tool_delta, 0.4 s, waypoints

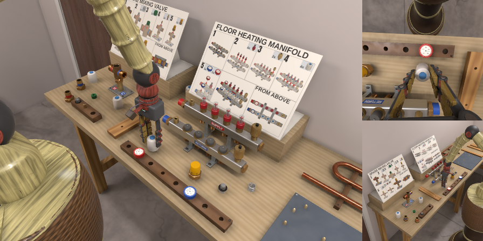R -105 701 718, 0 100 0, -78 0 62, 41. Base. Camera 760, 0 65 76, 100 0 0

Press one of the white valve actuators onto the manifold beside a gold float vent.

R485465413500500472491 B500500500
